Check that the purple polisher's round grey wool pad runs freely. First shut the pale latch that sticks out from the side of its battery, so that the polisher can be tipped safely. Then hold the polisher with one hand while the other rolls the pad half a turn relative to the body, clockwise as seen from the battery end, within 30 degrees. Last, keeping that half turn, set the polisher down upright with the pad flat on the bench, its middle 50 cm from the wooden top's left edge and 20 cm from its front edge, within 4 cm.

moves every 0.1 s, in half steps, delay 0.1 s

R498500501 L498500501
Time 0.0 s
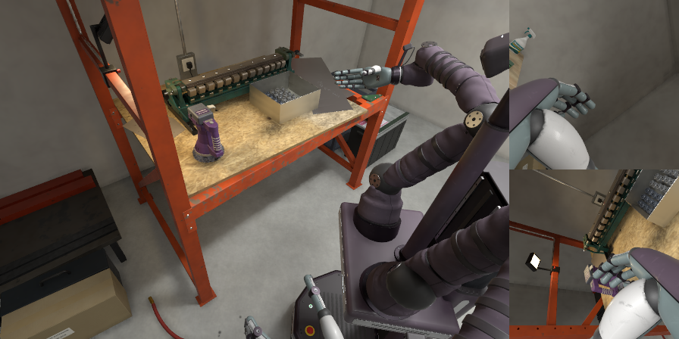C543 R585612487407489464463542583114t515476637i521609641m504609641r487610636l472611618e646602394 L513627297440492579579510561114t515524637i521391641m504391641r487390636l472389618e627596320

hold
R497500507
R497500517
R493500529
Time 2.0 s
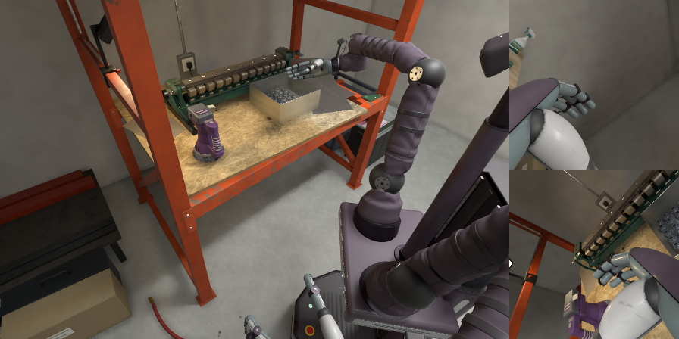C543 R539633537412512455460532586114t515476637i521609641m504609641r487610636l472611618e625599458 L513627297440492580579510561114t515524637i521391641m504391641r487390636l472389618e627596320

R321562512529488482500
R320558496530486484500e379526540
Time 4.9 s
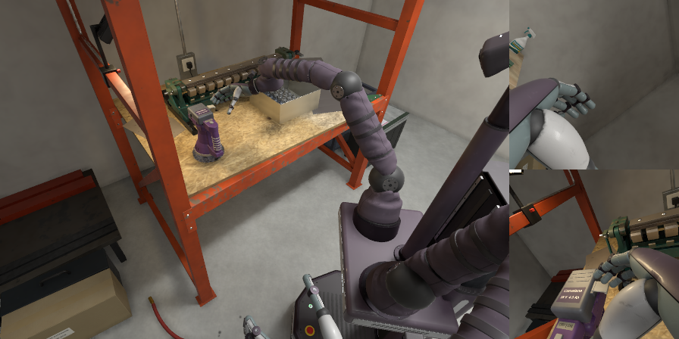C543 R464665521431553451442500582114t515476637i521609641m504609641r487610636l472611618e576612464 L512627297440492580579510561114t515524637i521391641m504391641r487390636l472389618e627596320

R504550495
R502548492
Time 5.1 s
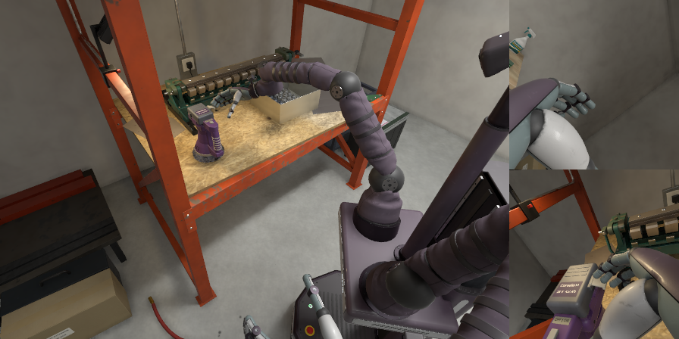C543 R465670521431553451442500582114t515476637i521609641m504610640r487610636l472611618e576613465 L512627297440492580579510561114t515524637i521391641m504391641r487390636l472389618e627596320

R500540493
R499532491
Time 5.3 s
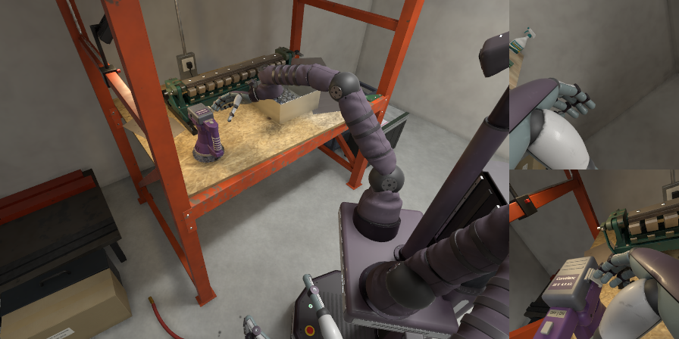C543 R465673521431553451442500582114t515476637i521610640m504610640r487610636l472611618e575614465 L512627297440492580579510561114t515524637i521391641m504391641r487390636l472389618e627596320

R498526490
R498516490
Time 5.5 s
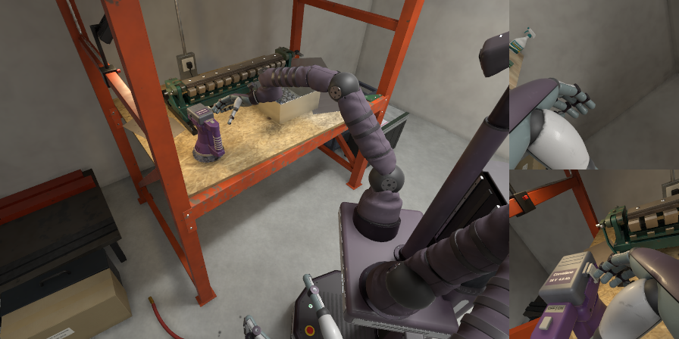C543 R464676520431553451442500582114t515476637i521610640m504610640r487610636l472611618e575614466 L512627297440492580579510561114t515524637i521391641m504391641r487390636l472389618e627596320

R501508494
R511510505499500503500
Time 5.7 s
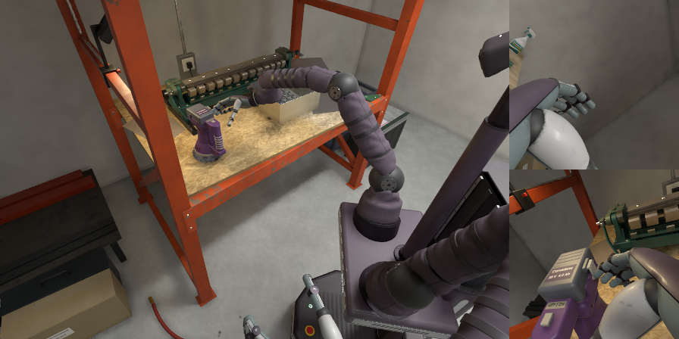C543 R464677520431553451442500582114t515476637i521611640m504610640r487610636l472611618e575614466 L512627297440492580579510561114t515524637i521391641m504391641r487390636l472389618e627596320

R518518519496500505500i500498501
R513536533490500514500
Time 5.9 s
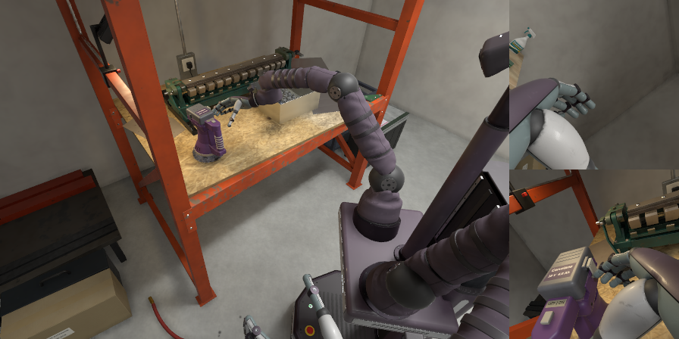C543 R465678520430552451442500582114t515476637i521610641m504610640r487610636l472611618e575615467 L512627297440492580579510561114t515524637i521391641m504391641r487390636l472389618e627596320

R498550540483500524500
R484560543478500532500
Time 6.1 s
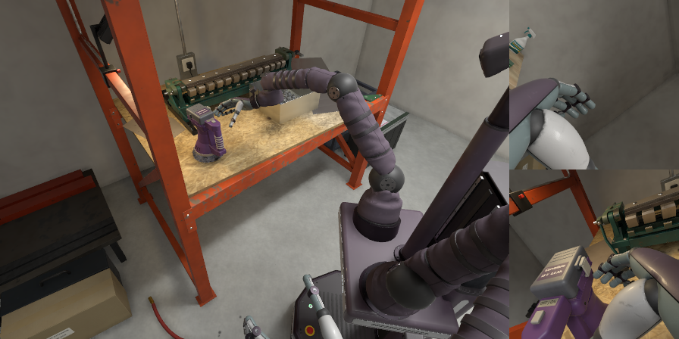C543 R465682523428547449442500582114t515475637i521609641m504610640r487610636l472611618e574618471 L512627297440492580579510561114t515524637i521391641m504391641r487390636l472389618e627596320

R477564545475500534500e467590569
R477564545476500536500e466598567
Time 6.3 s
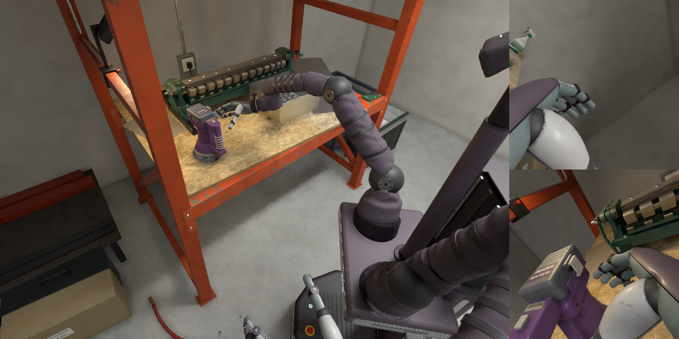C543 R463686527424536446442500581114t515475637i521609641m504610640r487610636l472611618e572625477 L512627297440492580579510561114t515524637i521391641m504391641r487390636l472389618e627596320

R478560542476500536500
R484542530484502526500
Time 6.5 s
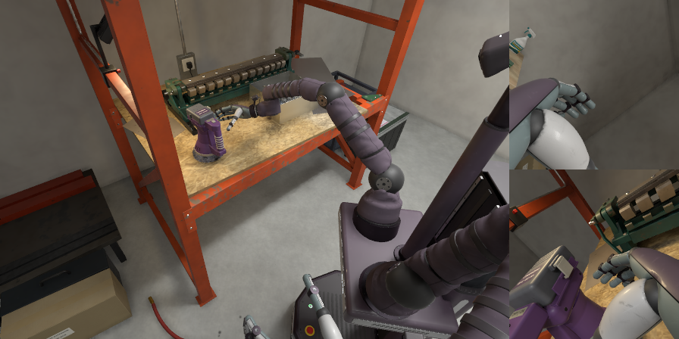C543 R461691530421525443442500581114t515475637i521609641m504610640r487610636l472611618e569633482 L512627297440492580579510561114t515524637i521391641m504391641r487390636l472389618e627596320

R493522517
hold
